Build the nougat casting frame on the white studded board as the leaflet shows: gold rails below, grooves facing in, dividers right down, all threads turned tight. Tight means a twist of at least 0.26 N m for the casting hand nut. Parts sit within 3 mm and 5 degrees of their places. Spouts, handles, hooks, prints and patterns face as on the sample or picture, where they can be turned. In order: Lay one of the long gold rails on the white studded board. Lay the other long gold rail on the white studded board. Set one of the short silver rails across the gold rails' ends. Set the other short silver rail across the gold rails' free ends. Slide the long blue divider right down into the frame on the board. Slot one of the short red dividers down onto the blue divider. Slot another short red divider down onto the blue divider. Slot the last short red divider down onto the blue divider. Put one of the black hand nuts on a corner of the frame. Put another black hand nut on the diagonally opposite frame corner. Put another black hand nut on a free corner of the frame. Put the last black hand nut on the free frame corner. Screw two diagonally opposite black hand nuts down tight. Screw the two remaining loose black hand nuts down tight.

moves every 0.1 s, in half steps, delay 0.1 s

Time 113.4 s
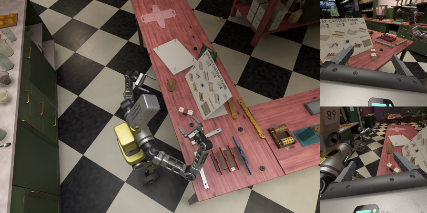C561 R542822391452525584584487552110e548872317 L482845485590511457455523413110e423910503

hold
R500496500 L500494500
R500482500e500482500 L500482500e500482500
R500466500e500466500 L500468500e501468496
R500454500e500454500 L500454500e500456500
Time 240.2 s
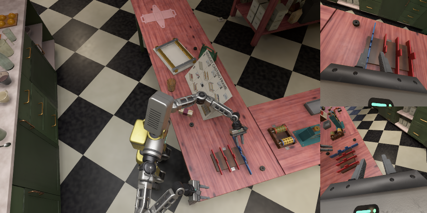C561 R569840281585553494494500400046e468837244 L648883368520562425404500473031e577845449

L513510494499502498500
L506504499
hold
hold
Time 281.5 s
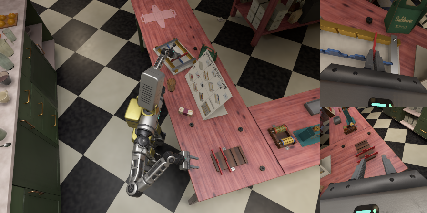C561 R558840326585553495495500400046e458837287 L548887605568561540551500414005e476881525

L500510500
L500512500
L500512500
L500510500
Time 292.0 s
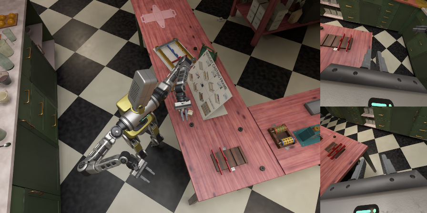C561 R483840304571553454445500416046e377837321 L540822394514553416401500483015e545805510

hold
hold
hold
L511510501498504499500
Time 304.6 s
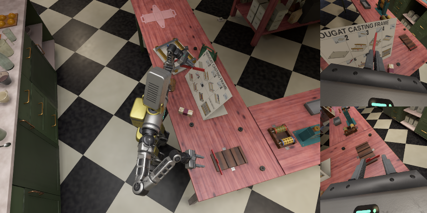C561 R567840327585553495494500400046e467837289 L564815514579555473467500406006e514855542

L486498613501476502500e443496506
L485504611501476502500e453502503
L483512612501476502500e449502500
L482522611499474503500e435506497
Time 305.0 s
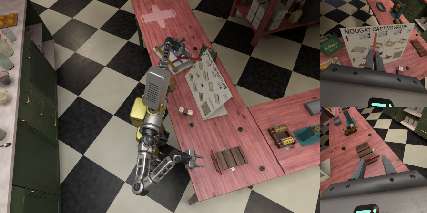C561 R567840327585553495494500400046e467837289 L561815538581557486483500401006e502855543

L481530609500474500500e442510493
L479538606501476502500e457516491
L480546603501476502500
L478554597501476502500
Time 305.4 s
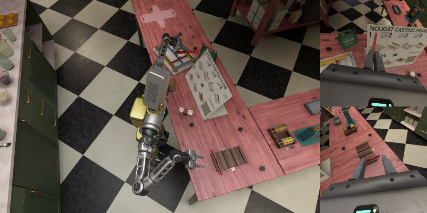C561 R567840327585553495494500400046e467837289 L556822561582558501501500400006e492858541

L476560593501478502500
L476566589499478503500
L476570584498480501500
L475574580500480500500
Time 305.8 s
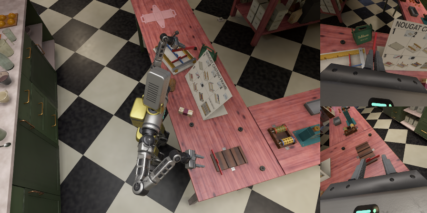C561 R567840327585553495494500400046e467837289 L551835581579559514517500401006e487863538

L477574579501480502500
L477574579499480503500
L475574580499478503500
L475572580501478502500
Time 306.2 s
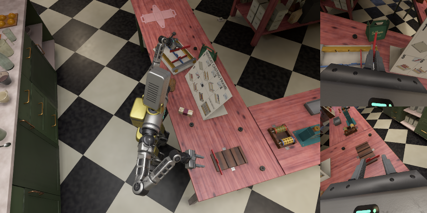C561 R567840327585553495494500400046e467837289 L546851598576560525531500405006e484868535

L475572580500480500500
L476574577498480501500
L476578573499480503500e514508501
L483578557501486502500
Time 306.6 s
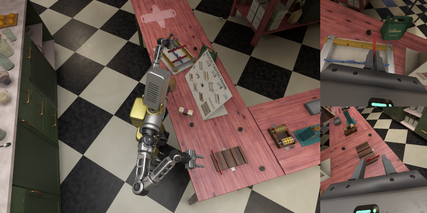C561 R567840327585553495494500400046e467837289 L541868615571561535545500411006e485869535

L491576536500492500500
L496562516500494500500
L499540505
L500522500
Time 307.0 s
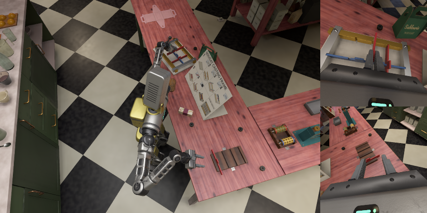C561 R567840327585553495494500400046e467837289 L539882622568561540551500414006e486873533

L500510500
hold
hold
hold
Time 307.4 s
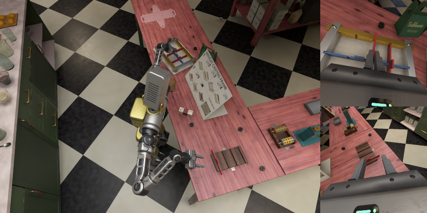C561 R567840327585553495494500400046e467837289 L538884622568561540551500414006e486873533

L500502500
L501506502
L501510502
L500510500
L500510500
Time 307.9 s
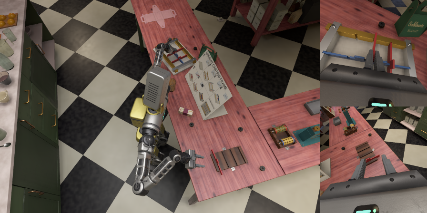C561 R567840327585553495494500400046e467837289 L539886622568561540551500414006e487874533

L500508500
L500506500
L500508500
L500510500
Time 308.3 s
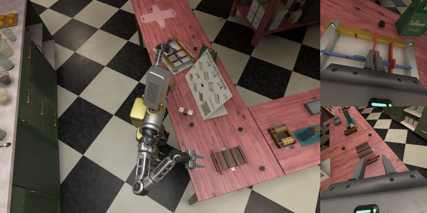C561 R567840327585553495494500400046e467837289 L539888622568561540551500414006e487874532

L500510500
L500510500
L500512500
L499512498
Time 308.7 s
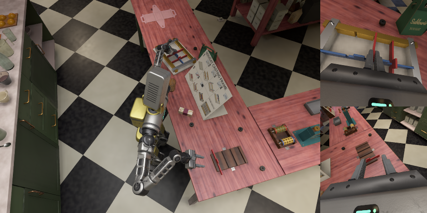C561 R567840327585553495494500400046e467837289 L539890622568561540551500414006e487875532

L499510498
L500508500
L500508500
L500506500
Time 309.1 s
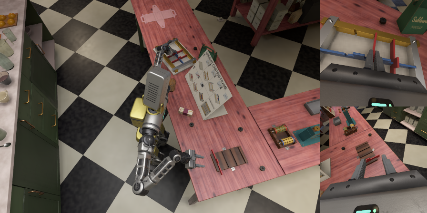C561 R567840327585553495494500400046e467837289 L539892622568561540550500414006e487876531

hold
hold
hold
L500506500
L500512500500500500510e507508496
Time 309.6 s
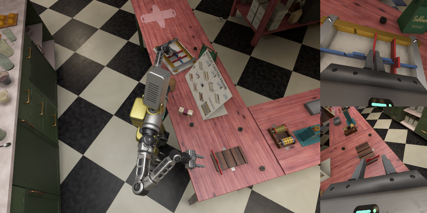C561 R567840327585553495494500400046e467837289 L539893622568561540551500414006e487876531

L499512498
hold
L498500501
hold
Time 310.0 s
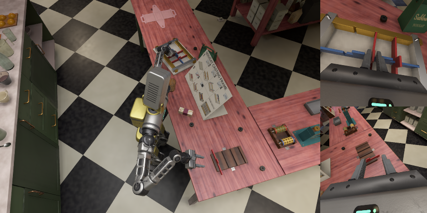C561 R567840327585553495494500400046e467837289 L538895622568561540550500414016e488877531

hold
hold
L500482500
L502462499
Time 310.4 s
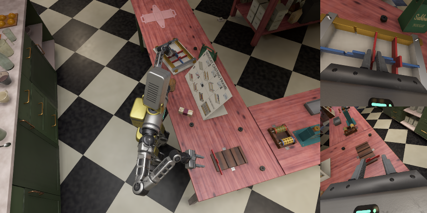C561 R567840327585553495494500400046e467837289 L538893622568561540551500414016e487876531

L504438495
L509422488500502500500
L523418468500508500500e498484508
L537422448500514500500e500492504
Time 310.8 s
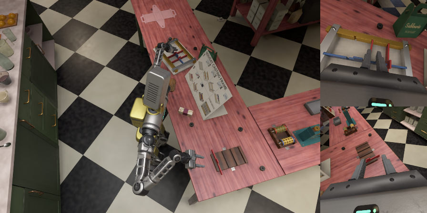C561 R567840327585553495494500400046e467837289 L541878618569561538548500412016e486872533

L548432432500518500500e501498502
L553440424500518500500e503500501
L555444421500520500500e507498503
L555444421500520500500
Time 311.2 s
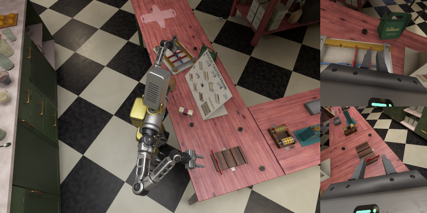C561 R567840327585553495494500400046e467837289 L552864603573561529536501407016e487872533

L555444421497520499500
L554444422497520499500
L553446420500520500500
L550448417500520500500
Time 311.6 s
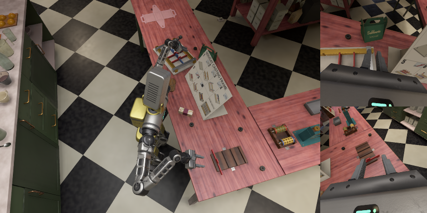C561 R567840327585553495494500400046e467837289 L563852586577562518523500403016e489869536

L548450413500520500500
L545454411500520500500
L540458407499520498500
L538460403499520498500
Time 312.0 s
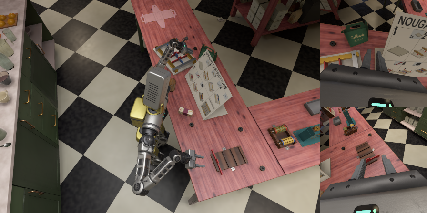C561 R567840327585553495494500400046e467837289 L573842566579561507509500400016e494866538

L535464402500520500500
L533466399500518500500
L528470398500518500500
L524474395498518501500
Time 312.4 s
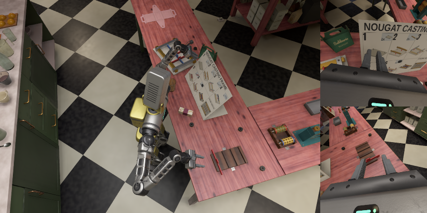C561 R567840327585553495494500400046e467837289 L580835545579561496495501400016e499862540

L521478394498518501500
L520480393500518500500
L517480392499518498500
L517480392499518498500
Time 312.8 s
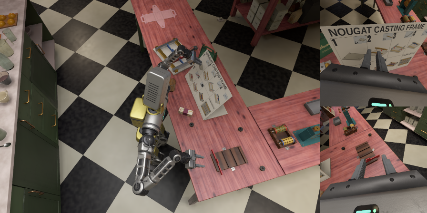C561 R567840327585553495494500400046e467837289 L584830521578562486482500402016e505857542

L517480392500518500500
L517482392500518500500
L516482393500518500500
L515482396500516500500
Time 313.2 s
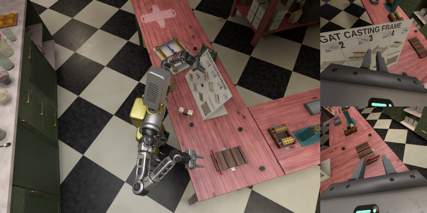C561 R567840327585553495494500400046e467837289 L588826498575562476470500405016e514848543

L515482403499514498500
L513486416497514499500
L510490438498512501500
L505492462
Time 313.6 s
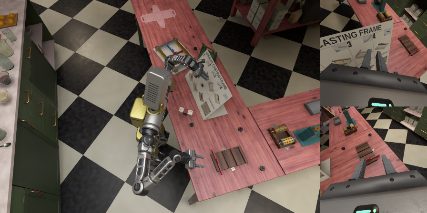C561 R567840327585553495494500400046e467837289 L590823480572562469461500408016e522837543

L503496482
L501498495499502498500
hold
hold
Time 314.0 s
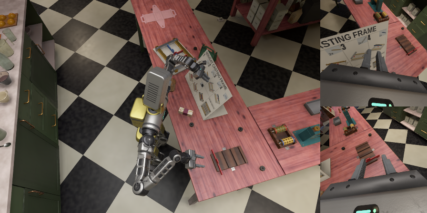C561 R567840327585553495494500400046e467837289 L591823478572561468459500409016e523836543

hold
hold
B495500497
B484500490
B468501481
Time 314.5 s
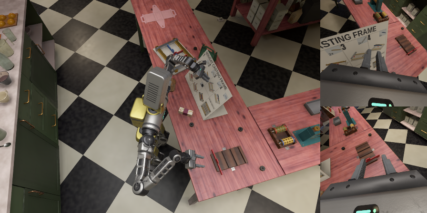C561 R566840327585553495494500400046e463837290 L591823477572561467459500409016e522836543

B455501473
L494498502 B448501469
B449501470
B457501475
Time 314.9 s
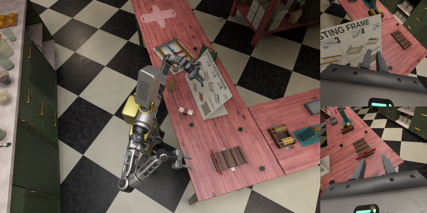C561 R539840326584553488486500401046e432837298 L576823474569561461451500413016e513836545

B472501482
B490501491
B509500492
B527499483
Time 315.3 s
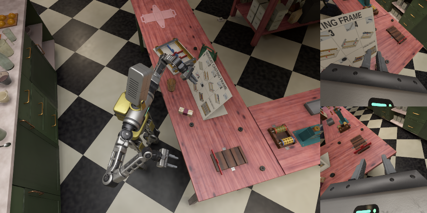C561 R524839326584553484481500402046e421837302 L568822472567561458447500415016e512836545

B541499471
R503504495 B548499464
B546499465
B537499472
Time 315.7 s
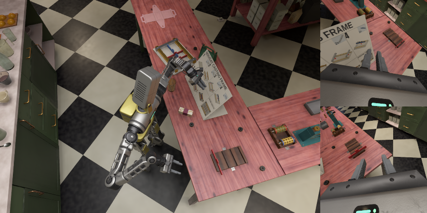C561 R531840312582553477473500404046e426837297 L588823454563561453440500420016e539836530

B521499484
R496496504
hold
hold
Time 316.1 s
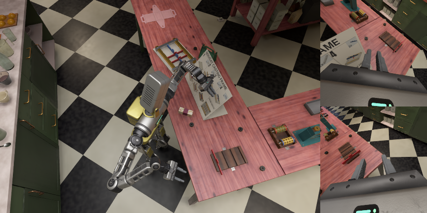C561 R534840306581553473469500405046e427837295 L596823445561561450437500422016e547836525

hold
R503502497
L499500501
hold
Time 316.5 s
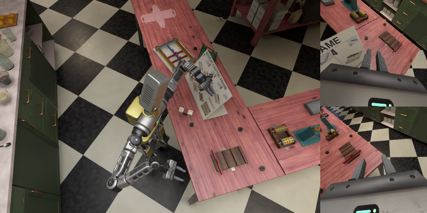C561 R533840306581553473469500405046e427837295 L595823445561561450437500422016e547836525

L500500500
hold
hold
hold
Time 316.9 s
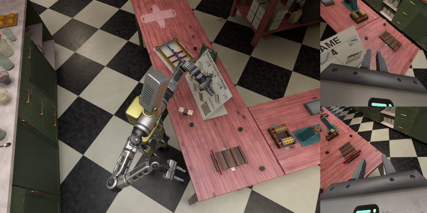C561 R533840306581553473469500405046e427837295 L595823445561561450437500422016e547836525

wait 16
Le504510496
hold
hold
hold
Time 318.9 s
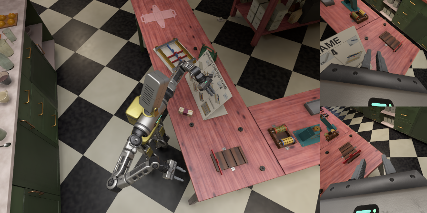C561 R533840306581553473469500405046e427837295 L595823445561561450437500422016e547836525

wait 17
L499500501
hold
L500500500
hold
hold
hold
hold
hold
Re500498500 Le506504497
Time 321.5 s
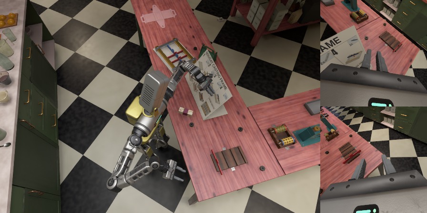C561 R533840306581553473469500405046e427837295 L595823446561561450437500422016e547837525

hold
hold
hold
hold
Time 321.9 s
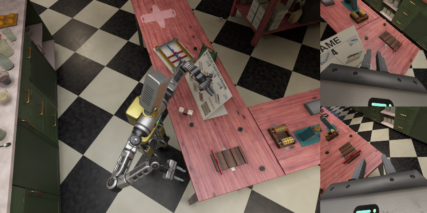C561 R533840306581553473469500405046e427837295 L595823445561561450437500422016e547837525

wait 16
L503500500
L504502499497498500500
L504504499
L504506499
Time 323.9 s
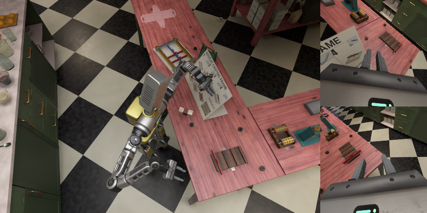C561 R533840306581553473469500405046e427837295 L596823445562561450438499422016e547838525

L506506497497500503500
Re500498500 L508508497496498501500e503510497
L510508496496498501500e504512496
L510508493494498500500e504510496
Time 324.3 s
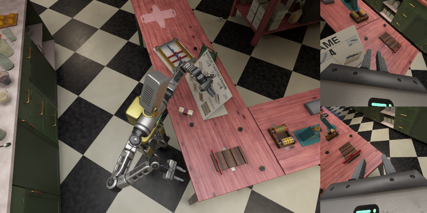C561 R533840306581553473469500405046e426836295 L598825445562560449438496421016e548839525

L510510490493498501500e506512494
L510512490494500503500e506516497
L510510487494500503500e506510497
L510514484493500501500e507512493
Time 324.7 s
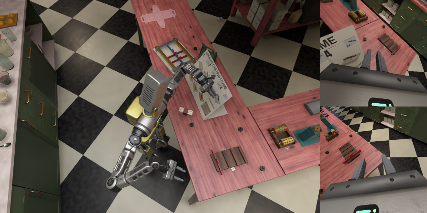C561 R533840306581553473469500405046e426836295 L600827442561559447439491421016e549841524

L510512482493500501500e511516491
L510512479493502501500e511514491
L510512473494502500500e514510489
Re501504499 L508514472494504500500e514510486
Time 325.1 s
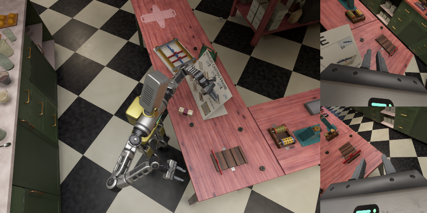C561 R533840306581553473469500405046e426836295 L602830438560557443439487422016e551844522

L507512467494504500500e518510484
L504512465494504500500e520510483
L502510460494506500500e521506481
L501510459496508501500e520504486
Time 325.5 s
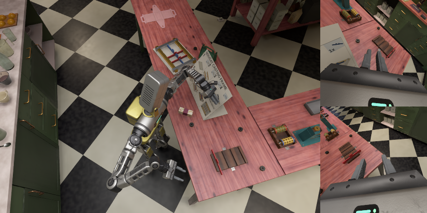C561 R533840306581553473469500405046e427837295 L603832430558554439436484425016e555846519

L501508459497506500500
L498508456497506497500e521498481
L495508456499508496500e520498483
L492508456500510497500e520494483
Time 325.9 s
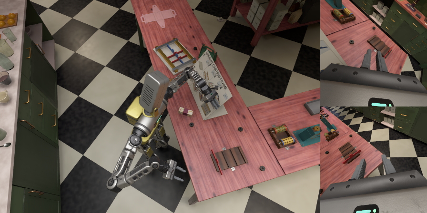C561 R533840306581553473469500405046e427837295 L603834421555552435432484429016e560846515

L494506458500508497500e520490483
L494506458501508496500e520488483
L491506460501508496500e517488486
L491506463501508496500e515484484
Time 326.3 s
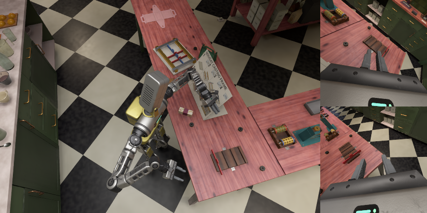C561 R533840306581553473469500405046e427837295 L601835412553551432427486433016e564843511

L491506466504506496500e515480487
L493506470504506496500e514482486
L493504473503506494500e510480490
L493506476504504493500e510480490
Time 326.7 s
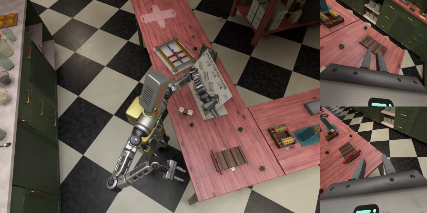C561 R533840306581553473469500405046e427837295 L599836405551551431424491436016e567839508

L493506479506504494500e510480490
L496506482504504496500e508484491
Re499500501 L497504486504504496500e506484494
L497504489e503486494
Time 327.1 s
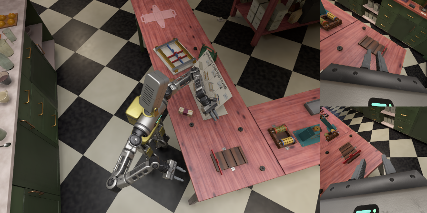C561 R533840306581553473469500405046e426836295 L598838401552552432422496438016e569835506

L497504489503502497500e503486494
L498504490503502497500e503486494
L500502494503502497500e501492499
L500500497e500492500
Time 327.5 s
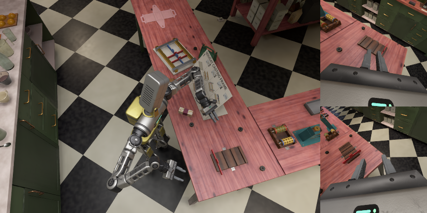C561 R533840306581553473469500405046e427837295 L598838399552552432421499439016e569833505

L499500499501500499500
hold
L500502500
hold
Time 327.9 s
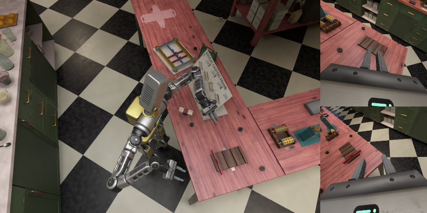C561 R533840306581553473469500405046e427837295 L598838399552552432421500439016e569832505

hold
L500502497500500500503
L501508487500502500500
L501518473501506501500
L504532453501510501500
